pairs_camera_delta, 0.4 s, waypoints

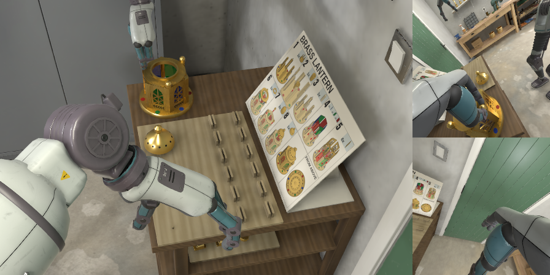R -35 142 779, -2 66 75, 99 11 -7, 119, tips 21 -14 152, 30 130 154, 6 130 155. L -190 -232 1484, -1 65 76, -28 -73 63, 3, tips 21 -41 152, 24 -74 155, 9 -55 79. Base. Camera 1109, 2 -66 -75

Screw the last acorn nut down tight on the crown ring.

R: position x=+0 y=+0 z=+0 thumb thumb_x=+0 thumb_y=+0 thumb_z=+0 middle middle_x=+0 middle_y=+0 middle_z=+0 | L: position x=+1 y=+0 z=-1 rotation rx=-0.4 ry=+29.7 rz=+35.3 grip=-3 thumb thumb_x=+1 thumb_y=-12 thumb_z=-4 index index_x=+2 index_y=+14 index_z=-5 middle middle_x=+0 middle_y=+0 middle_z=+0 | base forward=+0 left=+0 turn_left=+0.0
